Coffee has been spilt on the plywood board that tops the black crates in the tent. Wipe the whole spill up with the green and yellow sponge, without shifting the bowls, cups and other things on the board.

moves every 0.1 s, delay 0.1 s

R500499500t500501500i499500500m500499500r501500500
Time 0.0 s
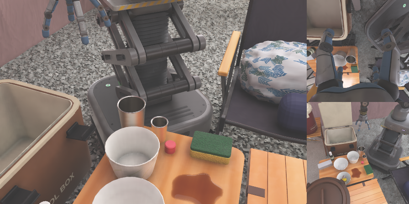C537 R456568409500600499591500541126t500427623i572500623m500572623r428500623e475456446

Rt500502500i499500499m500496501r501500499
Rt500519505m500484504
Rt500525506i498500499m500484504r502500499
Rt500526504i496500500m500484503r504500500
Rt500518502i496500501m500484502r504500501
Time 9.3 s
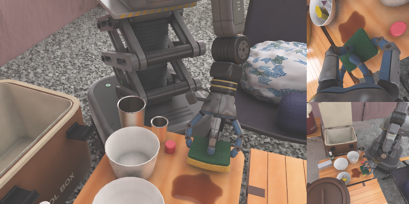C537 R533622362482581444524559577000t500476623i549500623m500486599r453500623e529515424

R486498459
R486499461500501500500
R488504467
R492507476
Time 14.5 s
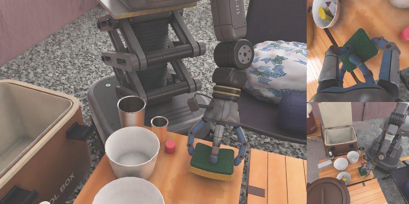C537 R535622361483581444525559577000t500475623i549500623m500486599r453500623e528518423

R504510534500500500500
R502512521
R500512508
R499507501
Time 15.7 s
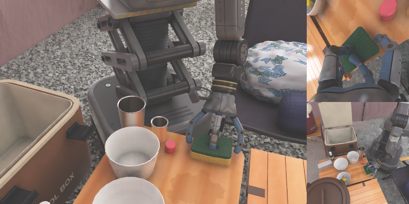C537 R537627373483581444524559577000t500475623i559500623m500486599r443500623e533518426

Ri506500500r494500500
Rr494500500
hold
hold
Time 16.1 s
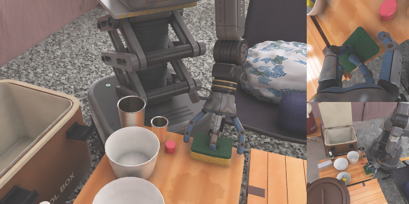C537 R537627373483581444524559577000t500475624i565500623m500486599r435500623e533518426

Rt500504498
Rt500504497
Rt500504497
Rt500504497
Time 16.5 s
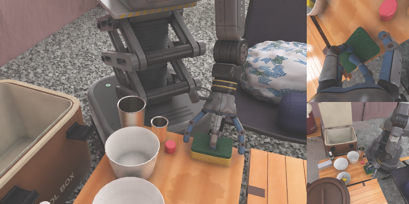C537 R537627373483581444524559577000t500476622i566500623m500486599r434500623e533518426

R499498501t500505497
R499487501
R499475500
R499471499
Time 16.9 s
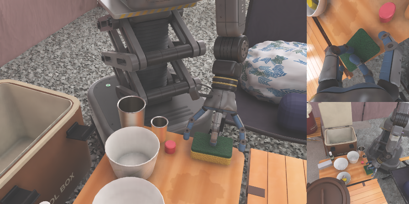C537 R537624373483581444524559577000t500480619i566500623m500486600r434500623e534516426

R499473500
R499483500
hold
hold
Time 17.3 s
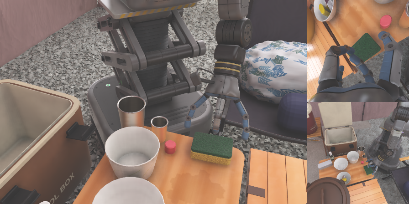C537 R537615373483581444524559577000t500481619i566500623m500487600r434500623e533506427

hold
hold
hold
R499500500
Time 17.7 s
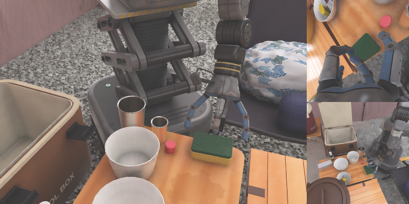C537 R537615373483581444524559577000t500481619i566500623m500487600r434500623e533506427

hold
hold
hold
R496485509t500463506i502500500m500536523r498500500
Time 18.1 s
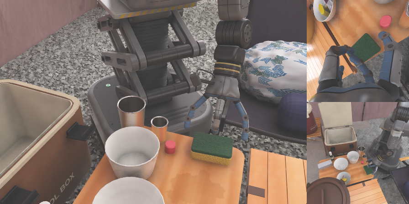C537 R537616373483581444524559577000t500481619i566500623m500487600r434500623e533506427

R493473517t500450506i507500500m500583525r494500500
R491471519t500458502m500578518r494500500
R492476517t500477497m500554500
R495485510m500523494
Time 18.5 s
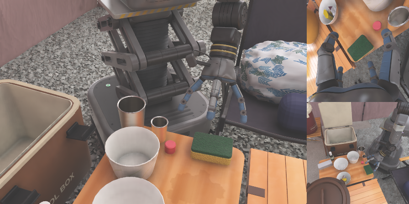C537 R534606379483581444524559577111t500433625i573500623m500558628r427500623e532496429

hold
R499499501
hold
hold
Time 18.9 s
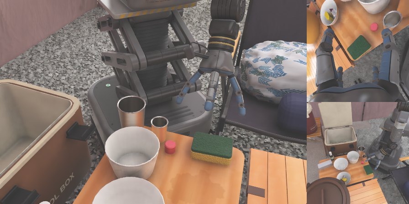C537 R534604381483581444524559577126t500427623i573500623m500572624r427500623e532492430

hold
hold
hold
hold
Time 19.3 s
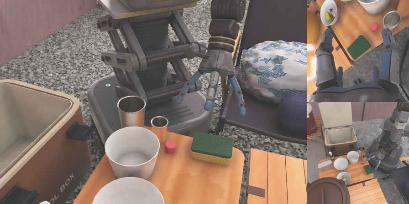C537 R534604381482581444524559577126t500427623i573500623m500572624r427500623e532492430

hold
hold
hold
hold
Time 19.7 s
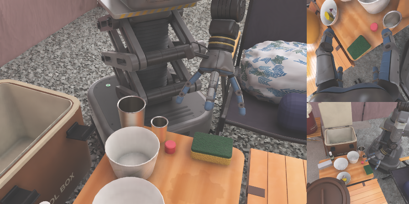C537 R534604381482581444524559577126t500427623i573500623m500572624r427500623e532492430

hold
hold
hold
hold
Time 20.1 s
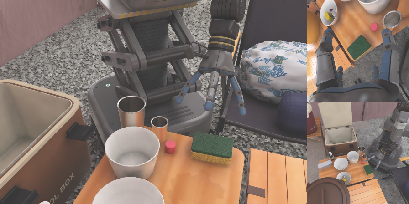C537 R534604381482581444524559577126t500427623i573500623m500572624r427500623e532492430

done
